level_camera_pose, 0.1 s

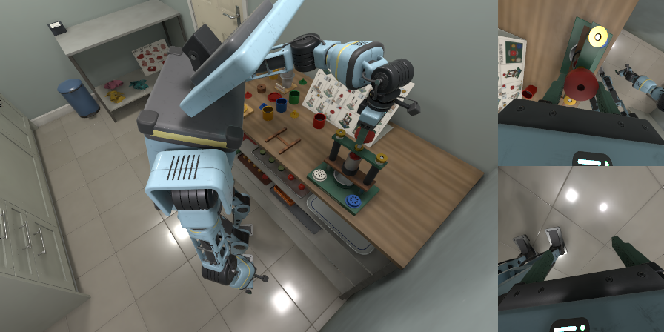R -98 1324 255, 0 100 0, -4 0 -100, 110. L 327 570 528, 0 100 0, -66 0 -75, 55. Base. Camera 1716, -6 80 60, 100 8 0
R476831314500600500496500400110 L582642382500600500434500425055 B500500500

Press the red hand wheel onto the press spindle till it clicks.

L582642382500600501434500425046
